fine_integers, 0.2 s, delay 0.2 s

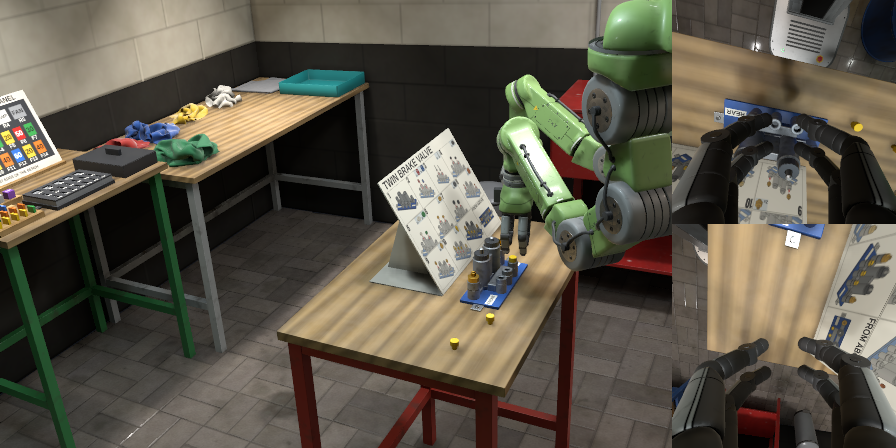R 419 -362 129, 0 0 -100, 97 25 0, 32, tips 18 -24 146, 18 24 146, -18 24 147, -18 -24 146. L 344 -69 119, 1 -1 -100, -19 98 -1, 26, tips 19 21 147, 18 -21 147, -18 -20 146, -18 20 146. Base. Camera -116 1402 882, 49 -77 -41, -86 -50 -9
41903,-36216,12907,-19175,-24868,0,3200,1811,-2428,14637,1842,2372,14647,-1842,2379,14680,-1842,-2362,14615,34373,-6892,11858,-2959,31221,-150,2617,1858,2111,14665,1842,-2105,14681,-1842,-2015,14643,-1842,2039,14634,0,0,0

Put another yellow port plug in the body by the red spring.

42014,-36231,12831,-19172,-24866,21,3207,1815,-2404,14630,1842,2389,14613,-1842,2413,14688,-1842,-2373,14609,33654,2357,7819,-3181,31250,50,2449,1835,2007,14662,1842,-2005,14681,-1842,-1951,14675,-1842,2000,14663,18,-9,-1
